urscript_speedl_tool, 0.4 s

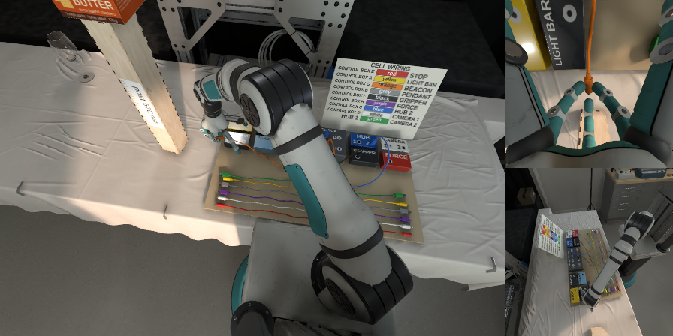R -132 772 554, 3 100 -1, -90 2 -43, 97, tips 0 -118 127, 112 -36 129, 8 9 148, -23 31 147, -11 -6 148. Base. Camera 869, 0 88 47, 100 0 0

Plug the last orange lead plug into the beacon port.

speedl(in_tool([-0.034, -0.040, 0.052, 0.03, 0.02, -0.03]), a=5)
rq_move(123)
set_thumb([0.000, 0.000, 0.000])
set_index([0.000, 0.000, 0.000])
set_middle([0.000, 0.000, 0.000])
set_ring([0.000, 0.000, 0.000])
set_little([0.000, 0.000, 0.000])
set_base([0.000, 0.000, 0.000])
